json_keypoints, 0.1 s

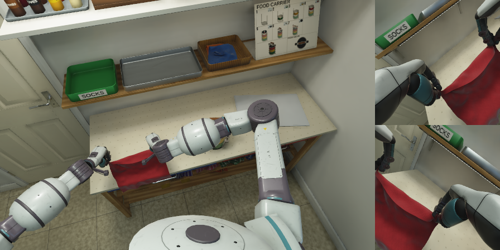R 664 69 989, 14 2 -99, 97 18 14, 0, tips 21 55 152, 31 64 154, 5 64 155. L 662 332 988, 14 -3 -99, -96 22 -15, 0, tips 20 -54 150, 30 -70 154, 6 -63 151. Base. Camera 46 22 2036, 57 -13 -81, -26 -97 -2
{"right": {"points": [646.8, 66.7, 1108.2, 654.1, 67.3, 988.0, 673.5, 70.9, 990.9], "thumb": [20.6, 55.0, 152.3], "index": [31.4, 64.4, 154.2], "middle": [5.1, 63.8, 154.5]}, "left": {"points": [644.7, 335.1, 1106.4, 652.3, 333.8, 986.3, 671.6, 329.4, 989.2], "thumb": [20.1, -53.7, 150.4], "index": [30.0, -70.5, 154.4], "middle": [6.2, -62.5, 151.4]}, "base": [0.0, 0.0, 0.000]}

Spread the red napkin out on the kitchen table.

{"right": {"points": [647.1, 66.3, 1106.0, 654.9, 67.3, 985.8, 674.4, 70.9, 988.8], "thumb": [24.7, 78.2, 142.2], "index": [29.3, 49.8, 147.8], "middle": [6.3, 55.0, 149.8]}, "left": {"points": [645.7, 335.0, 1105.5, 653.9, 333.7, 985.3, 673.1, 329.3, 988.3], "thumb": [23.9, -69.9, 143.8], "index": [29.1, -53.8, 147.8], "middle": [6.3, -61.4, 150.9]}}
